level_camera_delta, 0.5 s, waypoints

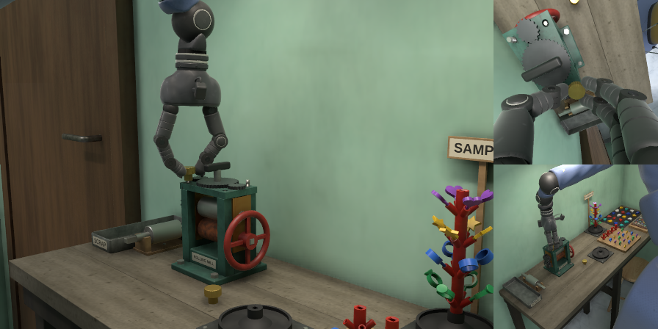R -110 155 991, -5 100 0, -96 -5 -26, 15, tips 0 -21 176, 15 17 177, -15 16 177. Camera 1172, 0 15 99, 100 1 0

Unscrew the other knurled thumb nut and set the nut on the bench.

R496500504501386499486t500514495i500492497m500492498
